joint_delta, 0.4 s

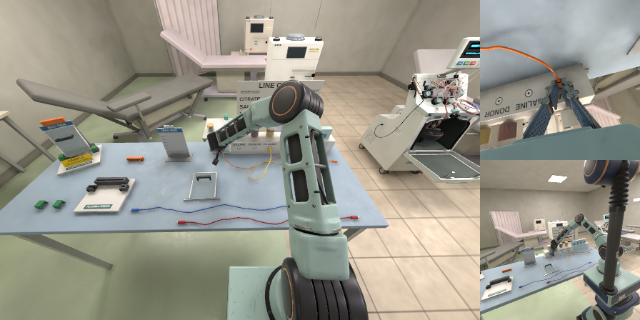R joints 2 54 39 97 72 -39 -73, 682 228 68, 67 1 -74, 0 100 1, 11. Torso joints 387. Base. Camera -3 135 675, 70 0 -71, 0 -100 0

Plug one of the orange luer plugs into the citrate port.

R500494499511483497520489 B501500500
